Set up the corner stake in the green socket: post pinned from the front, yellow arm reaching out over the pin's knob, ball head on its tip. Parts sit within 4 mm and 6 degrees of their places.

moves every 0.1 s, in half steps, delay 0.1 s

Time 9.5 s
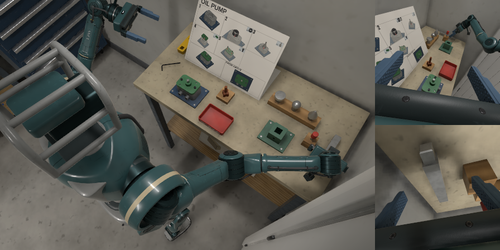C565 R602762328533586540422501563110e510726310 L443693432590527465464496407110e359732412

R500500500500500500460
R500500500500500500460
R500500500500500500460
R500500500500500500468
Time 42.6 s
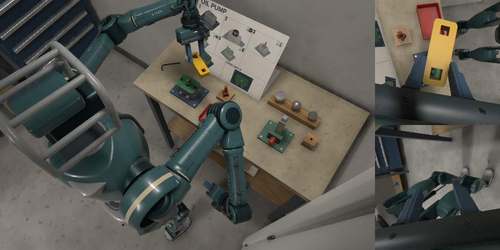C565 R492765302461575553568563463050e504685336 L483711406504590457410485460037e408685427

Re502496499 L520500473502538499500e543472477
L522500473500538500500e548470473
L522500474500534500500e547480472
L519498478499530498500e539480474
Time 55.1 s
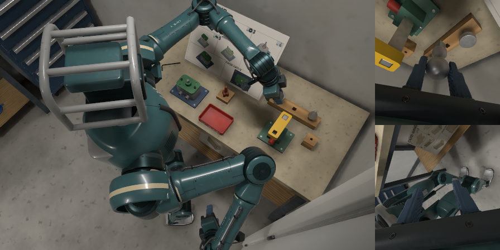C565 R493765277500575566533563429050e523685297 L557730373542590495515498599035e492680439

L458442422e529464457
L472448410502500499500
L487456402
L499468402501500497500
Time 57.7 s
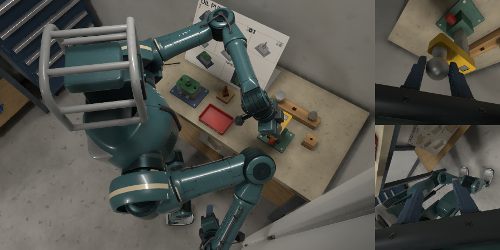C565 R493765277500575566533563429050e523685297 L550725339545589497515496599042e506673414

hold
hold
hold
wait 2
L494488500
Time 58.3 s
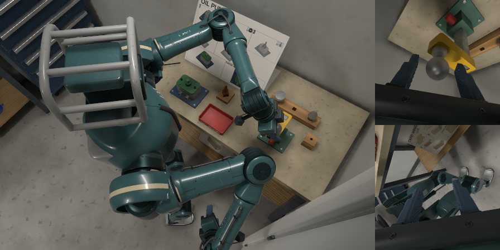C565 R493765277500575566533563429050e523685297 L550725339545589497515496599062e506673414

L485472501
L477454502
L474442504
L473436502
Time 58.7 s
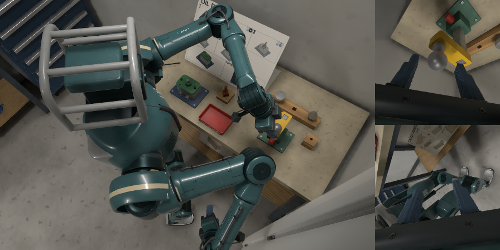C565 R493765277500575566533563429050e523685297 L547717340545589496515496599062e505670415

L477440500
L483454500
L490468502
L496482501
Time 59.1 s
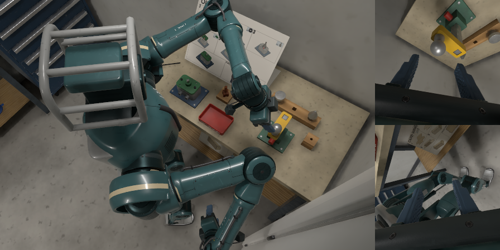C565 R493765277500575566533563429050e523685297 L542706340545589497515496599062e503664415

hold
hold
hold
hold
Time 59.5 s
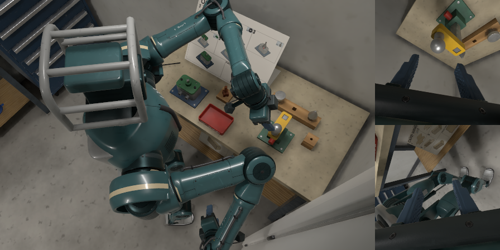C565 R493765277500575566533563429050e523685297 L542704340545589497515496599062e503662415

hold
hold
hold
hold
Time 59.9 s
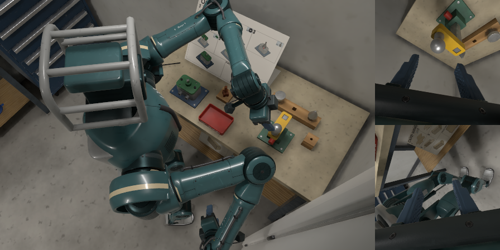C565 R493765277500575566533563429050e523685297 L542704340545589497515496599062e503662415

hold
hold
hold
hold
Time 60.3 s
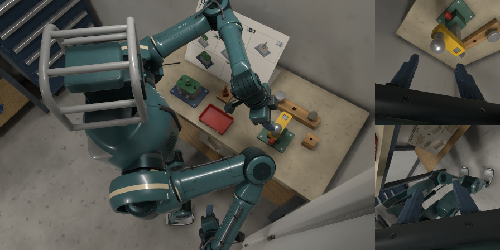C565 R493765277500575566533563429050e523685297 L542704340545589497515496599062e503662415

done
